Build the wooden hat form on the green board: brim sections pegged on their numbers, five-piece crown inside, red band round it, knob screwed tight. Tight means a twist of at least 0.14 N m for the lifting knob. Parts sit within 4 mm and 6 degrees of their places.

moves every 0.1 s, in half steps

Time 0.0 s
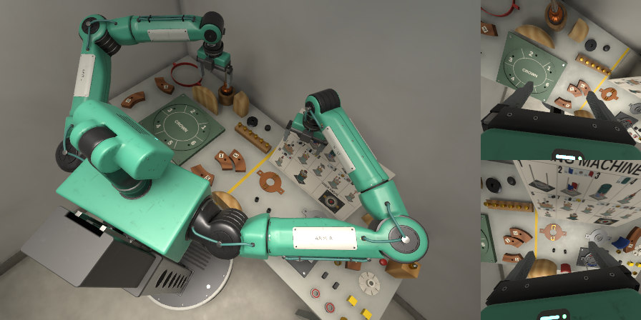C562 R563680363500600500589500454110e594639276 L483675433500600500589500455110e391632434

R496498499 L496498499
B499495501
B496484502
R501498496 L501498496 B492469504
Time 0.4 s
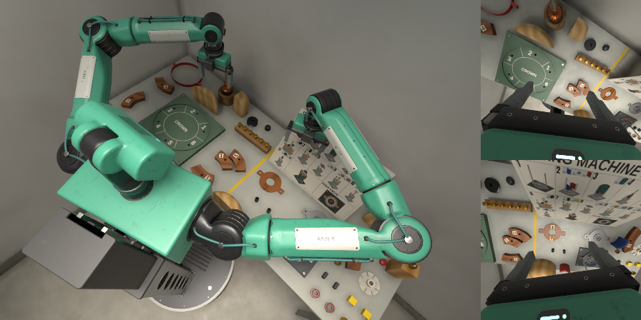C562 R565680361500600500589500455110e596639275 L485676431500600499590499456110e393632432

B489456506
B488447507
B487444507
B488448506
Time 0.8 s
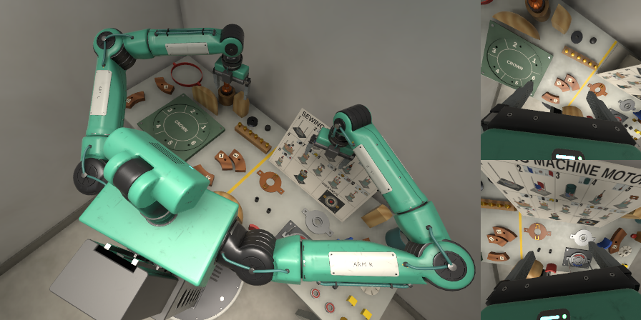C562 R582680348500600500590500456110e613639264 L501675416500600500590500457110e407632417

B490457505
B493470504
B496485502
hold
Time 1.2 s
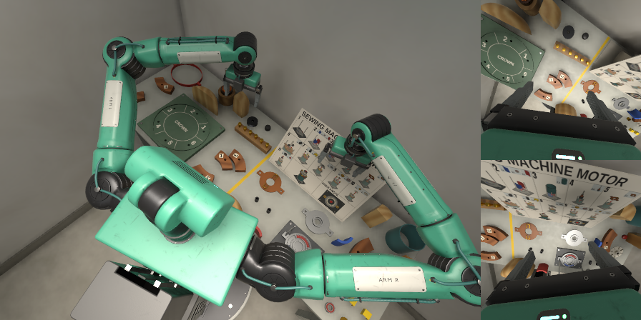C562 R590680342500600500590501457110e624639257 L509675409500600500591500458110e415632408

hold
hold
hold
hold
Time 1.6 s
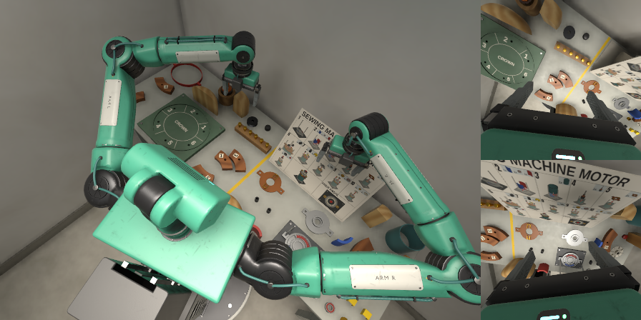C562 R590680342500600500590500457110e624639257 L508675410500600500591500458110e416632408

hold
hold
hold
R504508487500502500460
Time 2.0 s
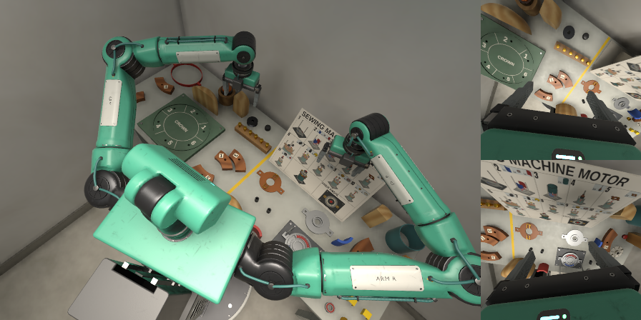C562 R590680342500600500590500457106e624639257 L508675410500600500591500458110e416632408

R517522470500504500460 L498498498
R533544447500508500466
R546562428500512500500
R552572415500514500500
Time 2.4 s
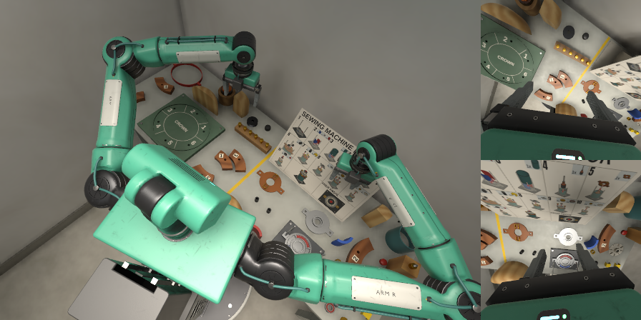C562 R598691330499600500587501451061e625649244 L508675410500600500591500458110e416632408

R555574414500514498500
R555574412500514498500
R553574413500514500500
R555574414500516500500
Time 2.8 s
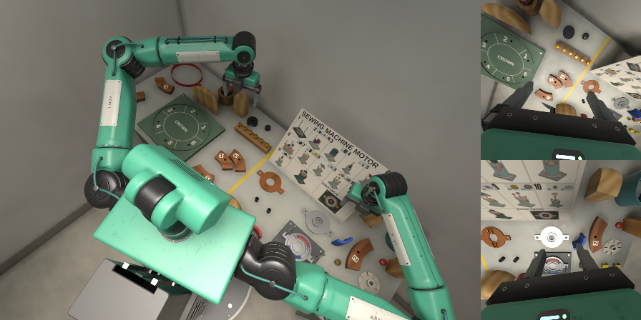C562 R610708311499600501581501442061e620667222 L508675410500600500591500458110e416632408

R555574412498516498500e452576409
R557574412498514498500
R554576416500514500500
R549576423500514500500
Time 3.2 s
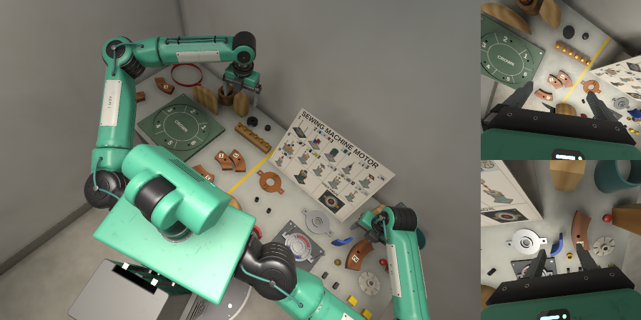C562 R622725292499600500574501433061e608682203 L508675410500600500591500458110e416632408

R543574432500512498500e452534448
R532572451500508498500e465526466
R520568467e479514482
R509556483498502500500
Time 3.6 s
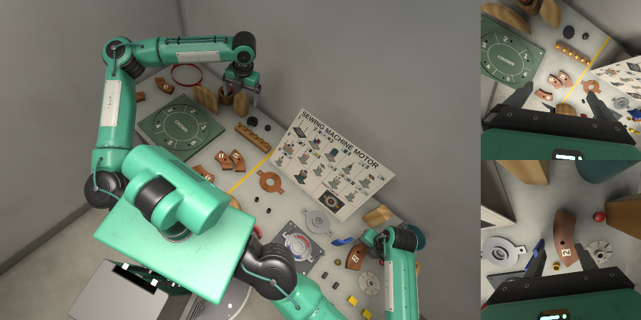C562 R628741283500600500571500430061e600688194 L508675410500600500591500458110e416632408

R501542492
R498524498500502498500e506484503
R498512500e506480501
Re506482501
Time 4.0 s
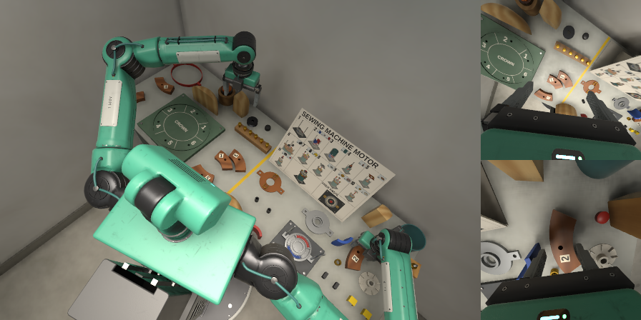C562 R629746282500600500570500429061e600685194 L508675410500600500591500458110e416632408

hold
hold
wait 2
R496496497
hold
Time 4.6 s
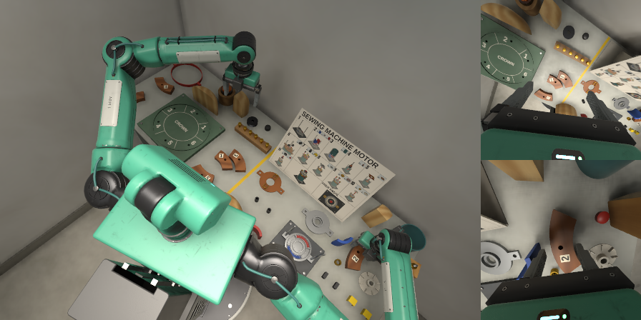C562 R629746282500600500570500429061e600684194 L508675410500600500591500458110e416632408

R496496499
hold
hold
hold
R501510496
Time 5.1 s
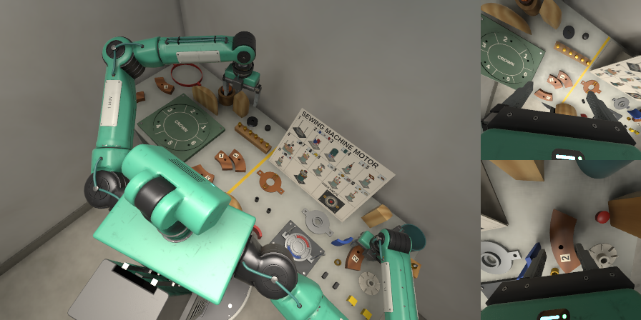C562 R629746282500600500570500429061e600684194 L508675410500600500591500458110e416632408

R501524492
R501532494500500502500
R498530498e511482508
R498518500e511480508
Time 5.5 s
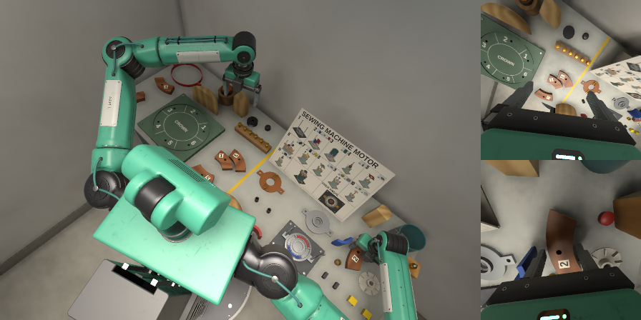C562 R629752281499600500570500429061e601682194 L508675410500600500591500458110e416632408

hold
hold
hold
R498498500500500500460
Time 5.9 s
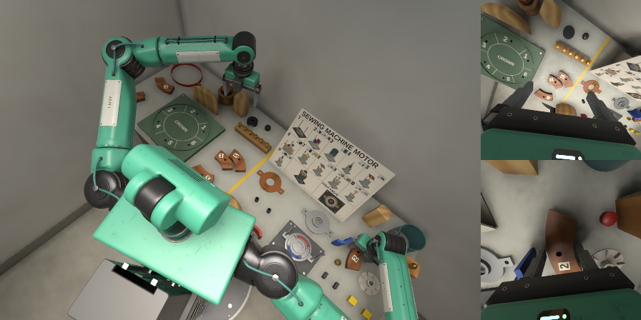C562 R629753281500600500570500429061e601681194 L508675410500600500591500458110e416632408

R498498500500500500460
R498496500500500498460
R498496498500498498490
R498494498500498500490
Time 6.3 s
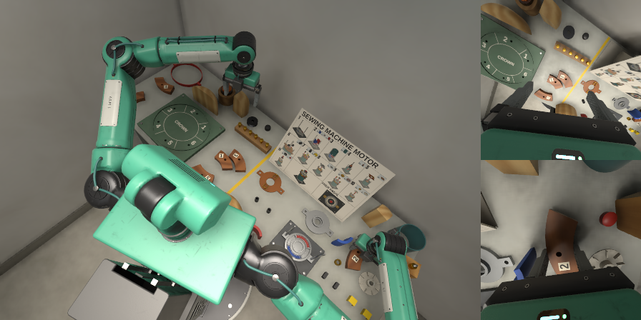C562 R629753281500600500571500430049e601681194 L508675410500600500591500458110e416632408

R498482500500500500490
R496462499
R494436499
R489412502e497504495
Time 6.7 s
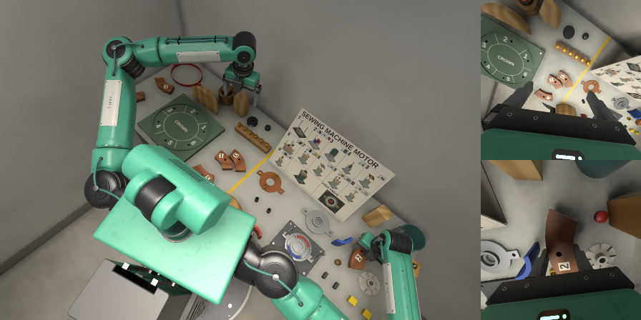C562 R629743281500600500571500429048e600681193 L508675410500600500591500458110e416632408

R470402509e502508502
R449400516e509504509
R429400523e517498519
R419402527e526492528
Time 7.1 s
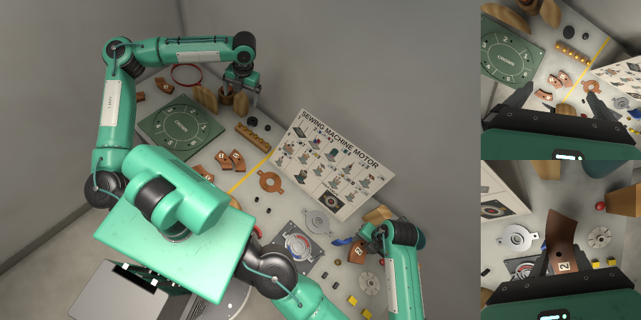C562 R617722286500600500571500429048e601682194 L508675410500600500591500458110e416632408

R415402527e534486540
R419402525e539480545
R432402521e541476549
R446406518e540472553
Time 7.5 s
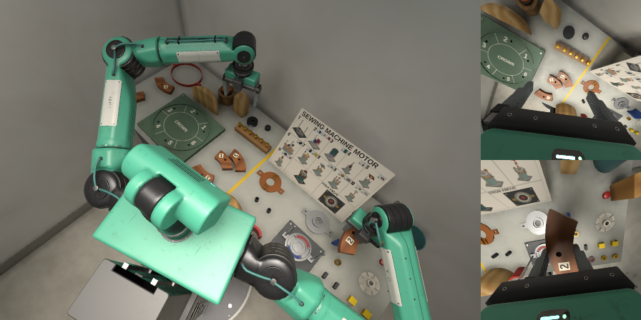C562 R602701291500600500571500429048e608679202 L508675410500600500591500458110e416632408

R466426511
R481450505
R489474502
hold
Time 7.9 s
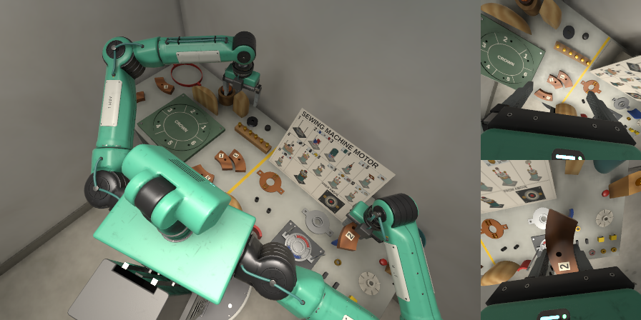C562 R599693292500600500571500429048e613675208 L508675410500600500591500458110e416632408

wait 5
R498498500
hold
hold
hold
B501502504
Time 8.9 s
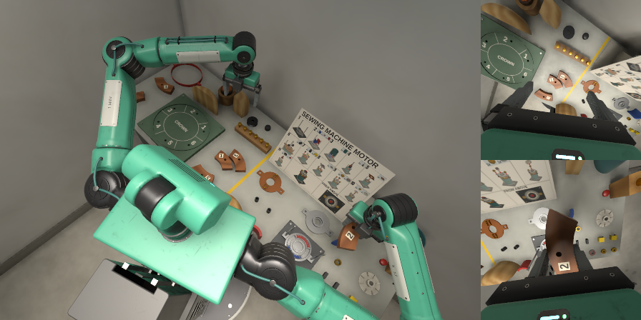C562 R599693292500600500571500429048e613675208 L508675410500600500591500458110e416632408

B504508516
B509518533
B513526548
B516532559
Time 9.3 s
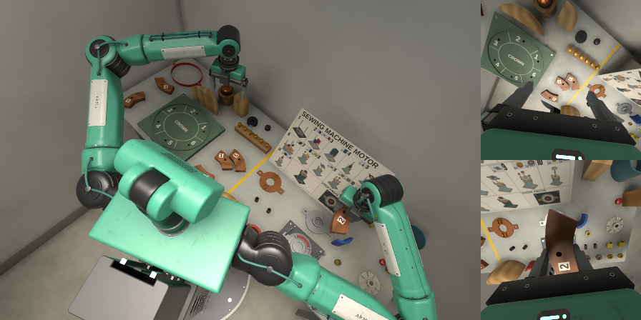C562 R592693309499600501577501436048e613675228 L492675418499600500594500466110e399632409

R494496501498500498500 B517536566
B517537567
B516534562
B514528552
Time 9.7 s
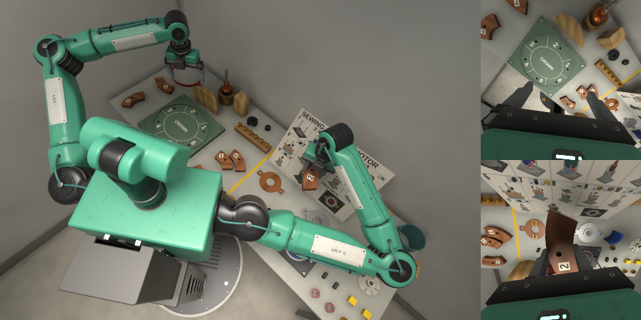C562 R571693346500600500588499452048e608675269 L451675434500600499599500485110e363632407

B510520539
B505511522
hold
hold
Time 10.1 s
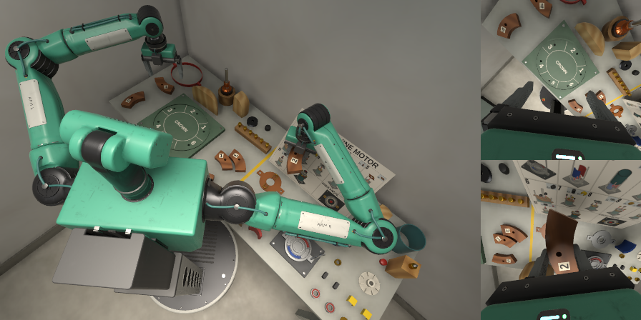C562 R561693359501600500591499458048e603675285 L435675438500600499600500492110e349632403

hold
hold
hold
hold
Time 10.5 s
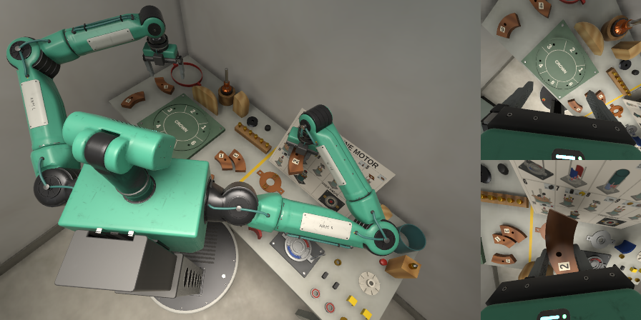C562 R561693359500600500591500458048e604675285 L436675437500600499600500492110e350632403

hold
hold
R498498498
hold
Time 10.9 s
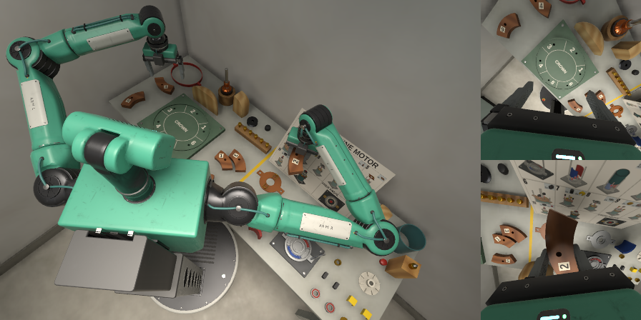C562 R562693359500600500591500458048e604675285 L436675437500600500600500492110e350632404

R488500502 L490506498
R472506508500502500500 L480518497
R444518519500514500500 L464540498
R411530534500534500500 L443564499
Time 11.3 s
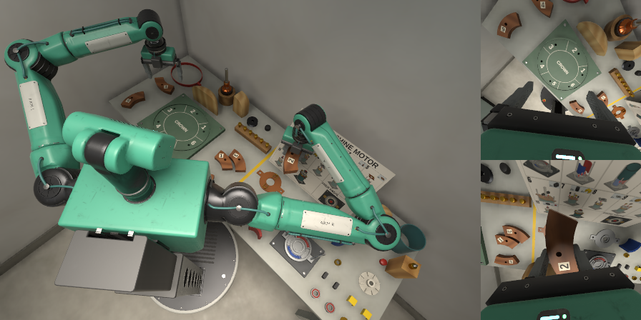C562 R556695361500600500589500454048e605672289 L432679437500600500600500492110e346634403

R391538545500556500500 L429582499
R384542552502578502500 L423588498e434544481
R385544556502592502500 L424586496
R389542559502598502500e473442654 L428582494
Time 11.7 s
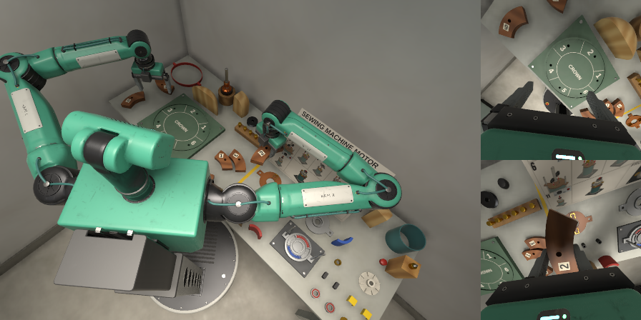C562 R533705373500600499554499416048e605660316 L417698437500600500600500492110e332644399

R390544565502602500500e460446660 L434576495
R391544571502604500500e441454661 L444564497
R390546575502604502500 L460546498
R394544580502602502500 L476526498
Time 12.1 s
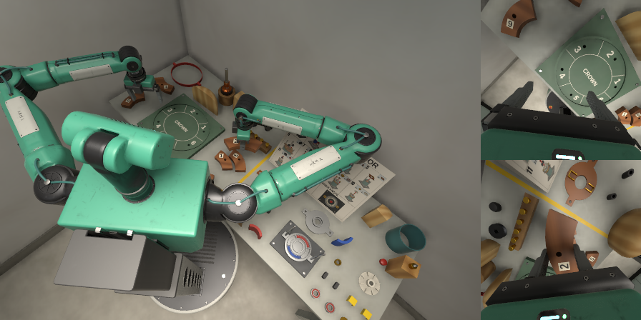C562 R510715388500600500482500402048e594650350 L405712437500600500600500492110e323652395

R397544587502594500500 L488512496
R398546591502572500500e401502626
R399546595502548500500e399508611 L498498498
R403544600502524500500e397518599
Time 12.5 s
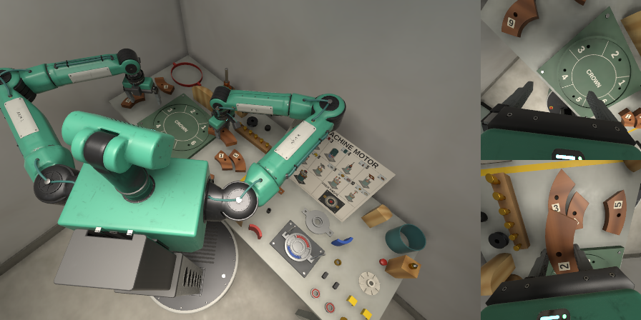C562 R488725407500600500434500425048e574651377 L404714437500600500600500492110e321653394

R406544604e397528587
R409546609e392534578
R413546611e392540568
R417544612e391542557
